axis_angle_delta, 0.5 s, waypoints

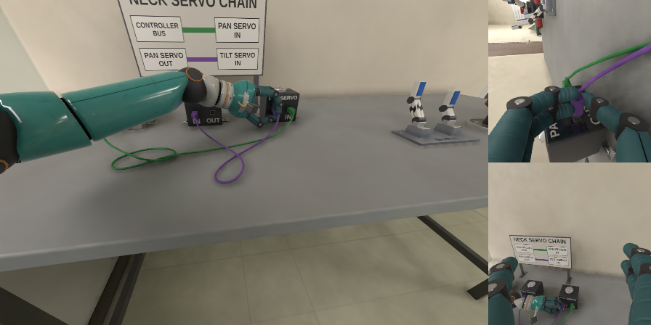R 518 -131 472, 83 56 -7, 56 -83 2, 126, tips 0 -75 146, 12 74 147, -12 74 147. L 679 46 51, 56 -77 -31, -10 31 -95, 5, tips 0 23 146, 12 2 137, -12 -1 139. Base. Head 14 33. Camera 194 21 187, 81 20 -55, 24 -97 0

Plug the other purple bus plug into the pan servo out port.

right position: 0.0 0.0 0.0; rotation: 0.36 -0.93 -0.05 0.9
left position: 0.6 0.3 0.0; rotation: -0.26 -0.30 0.92 0.1; gripper: 0.0; thumb: 0.0 -2.2 -0.9; index: 0.0 1.3 -1.0; middle: 0.0 1.5 -0.9
base: 0.0 0.0 0.0
head: -0.5 -0.4
